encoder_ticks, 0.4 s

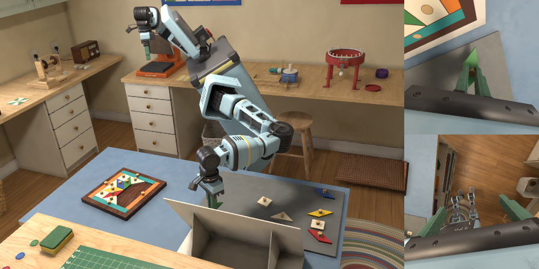R joints 156 38 -81 98 -52 115 -109, 390 -185 447, 0 0 -100, 0 -100 0, 110. L joints -45 54 76 111 -100 94 11, 191 644 80, 0 0 -100, 42 -91 -1, 13. Torso joints 400. Base. Camera 279 1712 971, -6 -87 -48, -99 11 -8
3820,2482,1123,3168,1455,3356,812,110,1534,2661,2911,3308,912,3117,2168,13,400,0,0,2048

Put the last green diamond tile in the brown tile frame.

3820,2482,1123,3167,1454,3355,811,110,1583,2808,2828,3332,930,3098,2474,0,400,0,0,2048
